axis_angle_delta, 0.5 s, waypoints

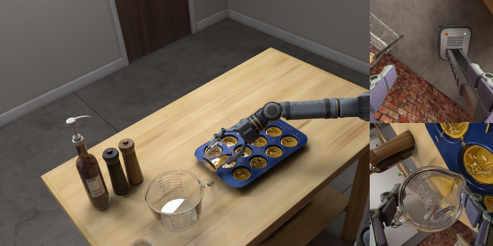R 593 -393 100, 80 42 -44, -55 21 -80, 86. L 309 301 411, 0 0 -100, 0 -100 0, 106. Camera 495 649 1117, 15 -75 -64, -99 -11 -11

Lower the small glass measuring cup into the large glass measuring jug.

right position: -1.0 -1.1 0.6; rotation: 0.75 -0.66 -0.04 14.5; gripper: 7.6
left position: -0.2 0.1 0.1; rotation: -0.14 -0.99 -0.02 0.2
